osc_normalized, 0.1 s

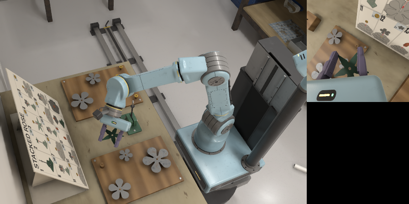R 595 0 124, 55 54 -64, 70 -72 -1, 49. Camera 799 595 1166, -34 -52 -79, -90 41 11

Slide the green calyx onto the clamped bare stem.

[-0.087, -0.073, 0.066, -0.002, 0.004, 0.034, -0.09]
